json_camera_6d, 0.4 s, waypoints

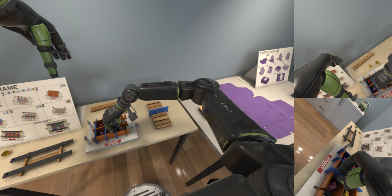R -167 152 535, -3 71 71, -93 23 -27, 1, tips 15 38 124, 23 55 125, 5 53 125, -10 43 56, -22 42 51. L -245 -99 291, 0 74 68, 29 65 -70, 96, tips 15 12 123, 21 -106 124, 4 -106 125, -13 -107 122, -28 -104 102. Base. Camera 549, 0 -74 -68
{"right": {"position": [-0.167, 0.152, 0.535], "rotation": [0.355, 0.668, -0.654, -0.934, 0.231, -0.271], "gripper": 0.001, "thumb": [0.015, 0.038, 0.124], "index": [0.023, 0.055, 0.125], "middle": [0.005, 0.053, 0.125], "ring": [-0.010, 0.043, 0.056], "little": [-0.022, 0.042, 0.051]}, "left": {"position": [-0.245, -0.099, 0.291], "rotation": [0.956, -0.198, 0.216, 0.293, 0.646, -0.705], "gripper": 0.096, "thumb": [0.015, 0.012, 0.123], "index": [0.021, -0.106, 0.124], "middle": [0.004, -0.106, 0.125], "ring": [-0.013, -0.107, 0.122], "little": [-0.028, -0.104, 0.102]}, "base": [0.000, 0.000, 0.000]}

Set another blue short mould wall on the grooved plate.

{"right": {"position": [-0.167, 0.158, 0.540], "rotation": [0.355, 0.658, -0.664, -0.934, 0.228, -0.274], "gripper": 0.000, "thumb": [0.016, 0.049, 0.121], "index": [0.023, 0.051, 0.123], "middle": [0.006, 0.048, 0.122], "ring": [-0.010, 0.042, 0.056], "little": [-0.022, 0.042, 0.051]}, "left": {"position": [-0.245, -0.099, 0.291], "rotation": [0.956, -0.198, 0.217, 0.293, 0.646, -0.704], "gripper": 0.096, "thumb": [0.015, 0.012, 0.123], "index": [0.021, -0.106, 0.124], "middle": [0.004, -0.106, 0.125], "ring": [-0.013, -0.107, 0.122], "little": [-0.028, -0.104, 0.102]}, "base": [0.000, 0.000, 0.000]}
